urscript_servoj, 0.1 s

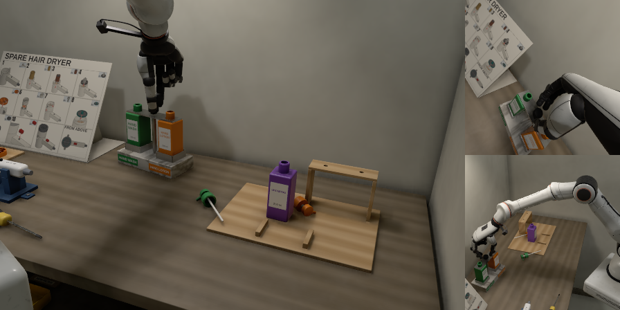R joints -25 36 83 18 33 -51, 697 370 1009, 0 -1 -100, 68 73 -1, 34, tips 21 39 177, 33 94 178, 9 94 177, -14 57 93, -30 55 85. Torso joints 583. Base. Camera 61 -552 1306, 67 65 -37, 71 -71 4
servoj([-0.4340, 0.6242, 1.4534, 0.3182, 0.5837, -0.8829])
rq_move(192)
set_thumb([0.021, 0.039, 0.177])
set_index([0.033, 0.094, 0.178])
set_middle([0.009, 0.094, 0.177])
set_ring([-0.014, 0.057, 0.093])
set_little([-0.030, 0.055, 0.085])
set_torso([0.583])
set_base([0.000, 0.000, 0.0000])

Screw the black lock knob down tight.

servoj([-0.3922, 0.6766, 1.3713, 0.4482, 0.7596, -1.2829])
rq_move(193)
set_index([0.033, 0.093, 0.178])
